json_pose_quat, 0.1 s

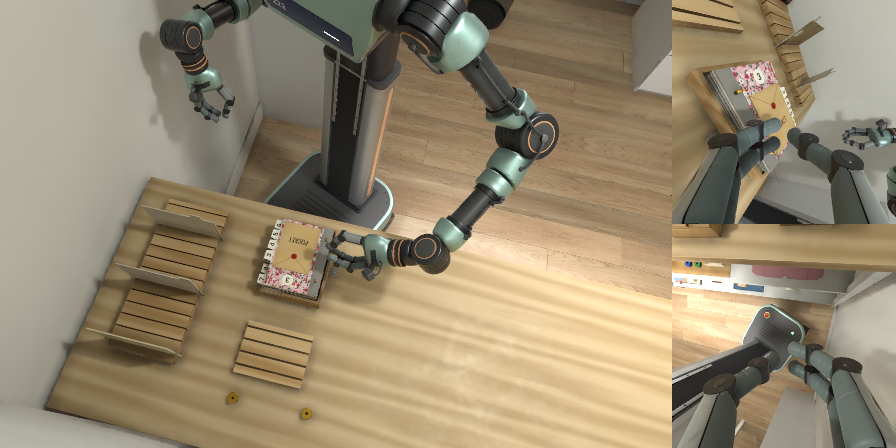R 255 -186 137, -1 30 -95, 57 -78 -25, 7, tips 0 -12 145, 12 13 147, -12 12 147. L 371 277 133, 34 -80 -49, -20 -57 80, 6, tips 0 12 145, 12 -11 147, -12 -11 146. Base. Camera 761 514 1245, -36 -22 -90, -61 79 5
{"right": {"position": [0.255, -0.186, 0.137], "rotation": [0.145, -0.943, -0.297, -0.043], "gripper": 0.007, "thumb": [0.000, -0.012, 0.145], "index": [0.012, 0.013, 0.147], "middle": [-0.012, 0.012, 0.147]}, "left": {"position": [0.371, 0.277, 0.133], "rotation": [0.464, 0.862, -0.007, 0.201], "gripper": 0.006, "thumb": [0.000, 0.012, 0.145], "index": [0.012, -0.011, 0.147], "middle": [-0.012, -0.011, 0.146]}, "base": [0.000, 0.000, 0.000]}

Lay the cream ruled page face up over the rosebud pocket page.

{"right": {"position": [0.254, -0.185, 0.137], "gripper": 0.008, "middle": [-0.012, 0.011, 0.146]}, "left": {"position": [0.370, 0.277, 0.134], "rotation": [0.465, 0.862, -0.007, 0.202]}, "base": [-0.010, 0.001, 0.098]}
